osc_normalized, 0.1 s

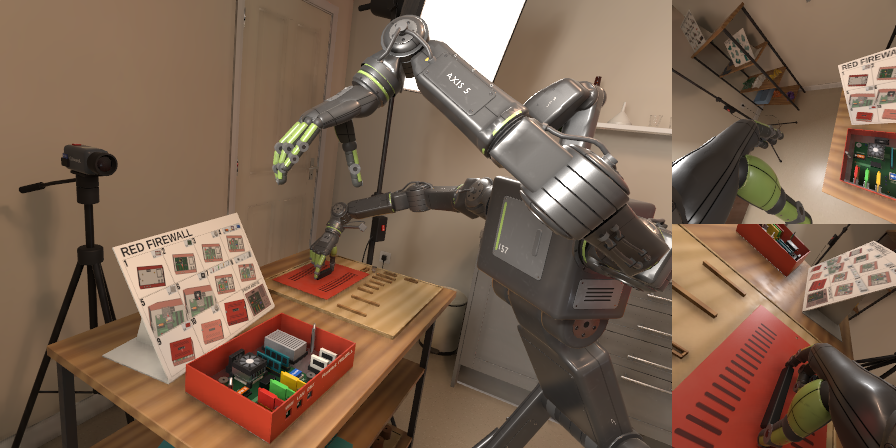R 374 -600 37, 0 -1 -100, 70 72 0, 61, tips 15 -6 124, 15 98 125, 6 43 75, -10 40 66, -22 39 59. L 578 120 478, 0 0 -100, -100 0 0, 96, tips 15 12 123, 21 -106 124, 4 -106 125, -13 -107 122, -28 -104 102. Base. Camera 708 723 568, -25 -93 -25, -97 23 11

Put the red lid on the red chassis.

[0.000, 0.000, 0.000, 0.000, 0.000, 0.000, 0.08, 0.000, 0.047, 0.000, 0.003, -0.047, 0.000, 0.000, 0.000, 0.000, 0.000, 0.000, -0.006, 0.000, 0.000, -0.006, 0.000, 0.000, 0.000, 0.000, 0.000, 0.000, -1.00, 0.000, 0.000, 0.000, 0.000, 0.000, 0.000, 0.000, 0.000, 0.000, 0.000, 0.000, 0.000, 0.000, 0.000, 0.000, 0.000, 0.000, 0.000]
